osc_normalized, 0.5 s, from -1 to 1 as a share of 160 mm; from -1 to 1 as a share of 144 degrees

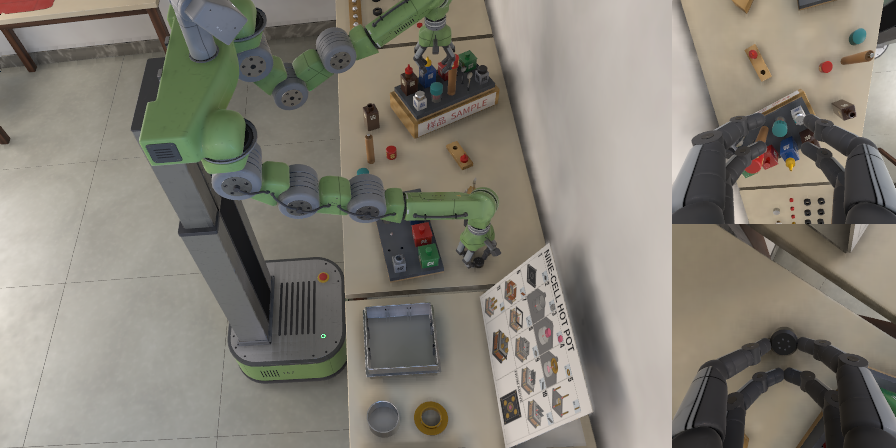R 663 -166 23, 0 0 -100, -86 -52 0, 26, tips 18 -21 146, 18 22 146, -18 6 142, -18 -7 142. L 592 337 311, 0 0 -100, -99 11 0, 42, tips 18 29 147, 18 -29 147, -18 -29 147, -18 29 147. Base. Camera 424 -1126 1612, -9 57 -82, 99 -1 -11

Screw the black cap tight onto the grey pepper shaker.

[-0.423, -0.052, 0.434, 0.000, 0.000, 0.150, 0.82, 0.000, 0.000, 0.000, 0.000, 0.000, 0.000, 0.000, 0.000, 0.000, 0.000, 0.000, 0.000, -0.002, 0.000, 0.001, 0.000, 0.000, 0.000, 0.33, 0.000, 0.000, 0.000, 0.000, 0.000, 0.000, 0.000, 0.000, 0.000, 0.000, 0.000, 0.000, 0.000, 0.000, 0.000]
